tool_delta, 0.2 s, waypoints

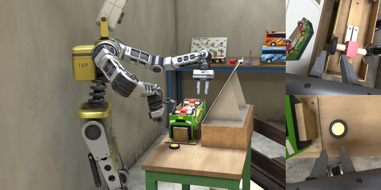R 78 588 1816, 26 97 2, -18 7 -98, 26. L 308 473 2126, -14 91 -39, -95 0 32, 31. Base. Camera 665, -1 22 98, 100 4 0

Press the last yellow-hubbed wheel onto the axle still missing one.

R515517503497500484500 B500500500
